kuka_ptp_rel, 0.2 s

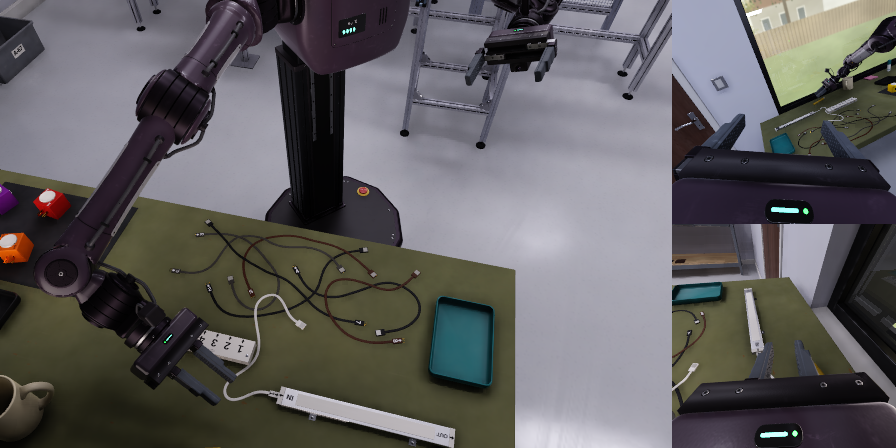R joints 88 47 147 29 80 -13 -30, 607 -569 109, 79 41 -47, 52 -85 13, 30. L joints 4 61 2 137 -33 7 -129, 453 80 337, 50 -86 -7, -81 -44 -40, 110. Torso joints 687. Camera 903 -545 822, -52 32 -79, 52 85 0

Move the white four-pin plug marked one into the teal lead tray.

R: PTP_REL {A1 -6.96, A2 -0.29, A3 -1.45, A4 -9.39, A5 -0.53, A6 -4.43, A7 5.97}
L: PTP_REL {A1 -1.41, A2 -0.01, A3 0.03, A4 -0.10, A5 0.71, A6 0.21, A7 -1.16}
SET_torso({t1 5.9})
